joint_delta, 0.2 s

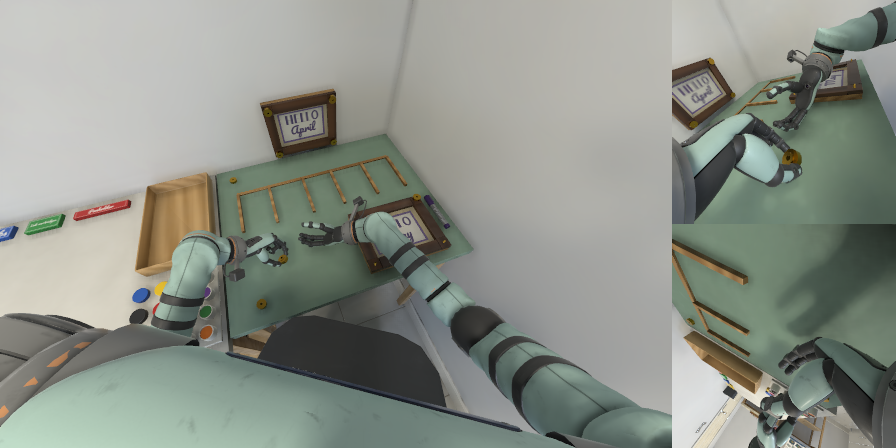R joints 34 3 -41 71 103 -66 129, 389 176 86, -11 96 25, -12 24 -96, 44, tips 13 11 105, 18 68 105, 3 68 105. L joints -16 17 6 130 76 -87 21, 308 217 65, -6 -43 -90, -96 27 -7, 11, tips 13 -23 104, 13 -55 105, 5 -38 53. Torso joints 300. Base. Head 12 53. Camera 98 17 616, 53 12 -84, 21 -98 -1

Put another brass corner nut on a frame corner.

R500500501499501499498500t500500500i500500500m500500500 L519508528462563520526489t501491497i501509497m500500500 B500500500
